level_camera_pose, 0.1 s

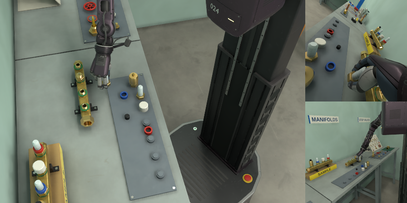R -167 1058 872, 0 100 0, -23 0 -97, 24, tips 12 20 104, 20 57 106, 6 57 105, -8 35 48, -18 34 43. Base. Camera 1123, 0 80 60, 100 0 0
R458764468500600500477500403024t500500500i500500500m500500500r500500500l500500500 B500500500

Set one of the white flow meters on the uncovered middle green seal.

R452761464500600500516500401009t502518495i499490497m500494498
